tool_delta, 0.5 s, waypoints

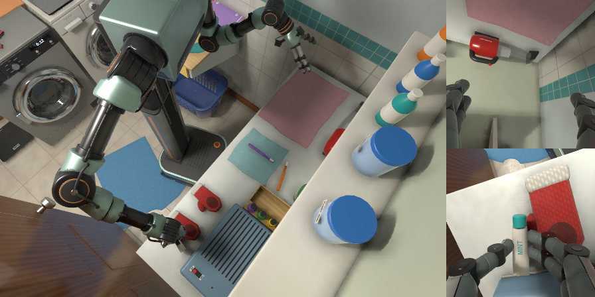R -197 1104 44, -8 100 -6, 78 10 62, 15, tips 0 -17 146, 12 16 147, -12 16 147. L 347 814 725, 72 64 -25, 33 0 95, 126, tips 0 75 145, 12 -74 147, -12 -74 147. Base. Camera 2033, 0 93 37, 100 0 0

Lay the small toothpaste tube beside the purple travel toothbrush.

R514698475485500489486t500509497i500493498m500491497 L500500500500500500500 B500500500
